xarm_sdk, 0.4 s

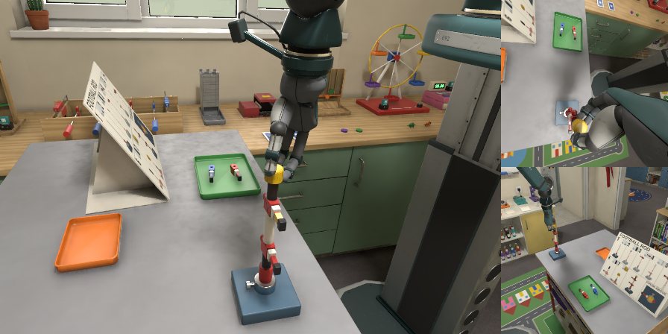R 593 96 1055, 49 35 -80, -65 -47 -60, 24, tips 15 27 124, 24 66 125, 7 66 124. Base. Camera 809 459 1282, -39 -79 -47, -91 42 4
arm.set_servo_cartesian([592.8, 95.8, 1054.8, -143.0, 0.0, -54.3])
arm.set_gripper_position(212)
arm.move_thumb(15.0, 26.9, 124.2)
arm.move_index(24.2, 65.9, 125.5)
arm.move_middle(6.6, 65.8, 124.4)
base.move(0.0, 0.0, 0.0)

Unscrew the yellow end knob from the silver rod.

arm.set_servo_cartesian([595.4, 93.6, 1054.5, -143.1, 0.0, -8.2])
arm.set_gripper_position(81)
arm.move_thumb(16.0, 41.0, 120.4)
arm.move_index(23.0, 58.9, 123.6)
arm.move_middle(6.5, 61.2, 122.6)
